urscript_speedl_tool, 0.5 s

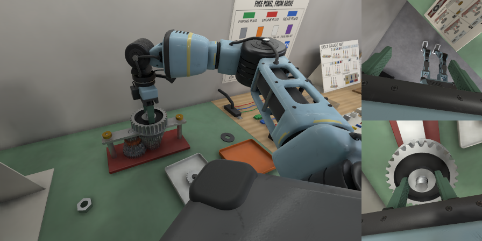R -111 330 491, 0 100 1, 40 1 -92, 50. L -415 96 -106, 0 100 0, 59 0 81, 110. Base. Head -54 36. Camera 494, 0 58 81, 100 0 0

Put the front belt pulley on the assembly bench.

speedl(in_tool([-0.002, 0.000, -0.099, -0.01, 0.00, 0.00]), a=5) # right
rq_move(163) # right
speedl(in_tool([0.000, 0.000, 0.000, 0.00, 0.00, 0.00]), a=5) # left
rq_move(0) # left
set_base([0.000, 0.000, 0.000])
set_head([0.00, 0.00])
